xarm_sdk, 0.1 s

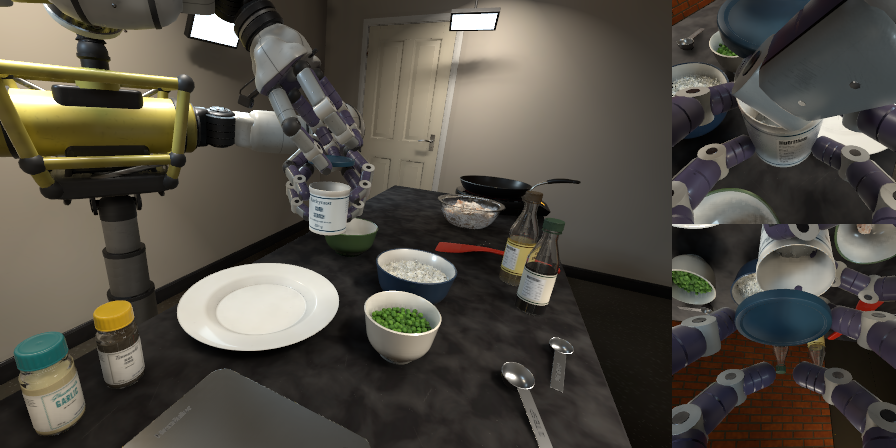R 792 317 271, 47 41 -78, -66 75 0, 84, tips 30 -55 235, 29 55 235, -29 21 228, -29 -22 228. L 752 323 157, 71 -50 -50, -57 -82 0, 75, tips 30 49 234, 29 -51 234, -29 -43 233, -29 42 233. Camera 1274 -78 337, -73 60 -33, 61 79 6
right.set_servo_cartesian([791.5, 317.1, 271.5, -179.9, 38.6, -138.9])
right.set_gripper_position(355)
right.move_thumb(29.7, -55.0, 234.6)
right.move_index(29.5, 54.9, 234.8)
right.move_middle(-29.5, 21.5, 228.1)
right.move_ring(-29.5, -21.5, 228.3)
left.set_servo_cartesian([752.5, 322.9, 156.5, 179.7, -60.1, -34.8])
left.set_gripper_position(315)
left.move_thumb(30.0, 49.3, 234.1)
left.move_index(29.5, -50.9, 234.2)
left.move_middle(-29.5, -42.5, 233.0)
left.move_ring(-29.5, 42.4, 232.9)

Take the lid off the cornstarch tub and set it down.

right.set_servo_cartesian([791.5, 316.5, 272.1, -179.9, 38.6, -138.9])
right.set_gripper_position(292)
right.move_thumb(29.6, -29.2, 229.4)
right.move_index(29.5, 19.6, 226.6)
right.move_middle(-29.5, 21.9, 228.3)
right.move_ring(-29.5, -21.9, 228.5)
left.set_servo_cartesian([756.3, 328.6, 156.5, 179.7, -60.1, -35.1])
left.set_gripper_position(250)
left.move_thumb(29.9, 26.7, 228.9)
left.move_index(29.5, -18.9, 226.2)
left.move_middle(-29.5, -19.5, 227.0)
left.move_ring(-29.5, 20.4, 226.9)
